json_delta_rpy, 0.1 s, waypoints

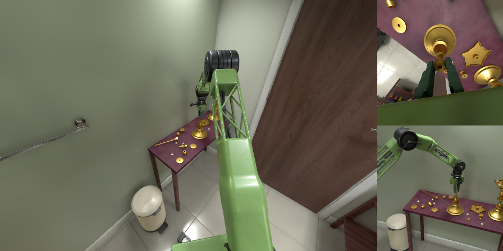R 984 -67 889, 0 0 -100, 99 15 0, 25. Base. Head -9 35. Camera 27 182 1504, 81 -12 -58, -15 -99 0

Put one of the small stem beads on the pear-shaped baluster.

{"arm": {"position": {"x": 0.0, "y": 0.0, "z": -3.9}, "rotation": {"roll": 0.3, "pitch": 0.1, "yaw": 0.1}, "grip": 0.00}, "head": {"pan": 0.1, "tilt": 0.0}}
